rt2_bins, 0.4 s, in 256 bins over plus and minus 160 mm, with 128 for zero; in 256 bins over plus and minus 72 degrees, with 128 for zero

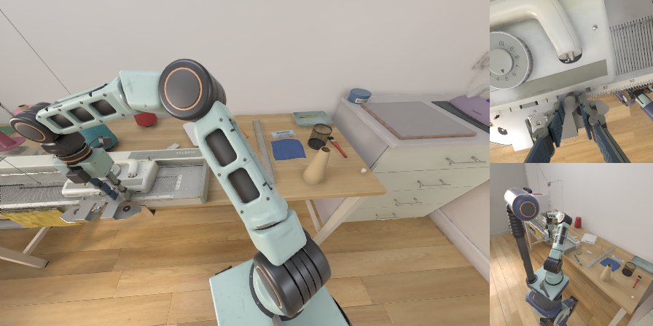R 439 396 51, 1 0 -100, -30 -96 0, 27. Base. Camera -5 106 525, 64 -25 -72, -36 -93 0

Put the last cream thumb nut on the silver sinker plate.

0 128 128 143 128 128 128 206 128 128 128
